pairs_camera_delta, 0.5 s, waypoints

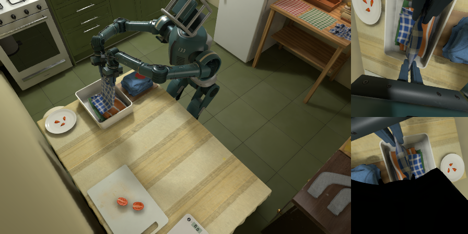R -458 -268 1632, 1 87 49, -77 32 -55, 8. L -388 -203 1587, -18 73 66, 73 -35 59, 7. Base. Camera 2180, 1 -58 -82

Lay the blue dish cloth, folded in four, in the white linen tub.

R: position x=+16 y=+22 z=+55 rotation rx=+3.6 ry=+2.2 rz=-4.1 grip=-3 | L: position x=+16 y=+22 z=+57 rotation rx=+3.6 ry=+3.5 rz=-2.7 grip=-2 | base forward=+0 left=+0 turn_left=+0.0
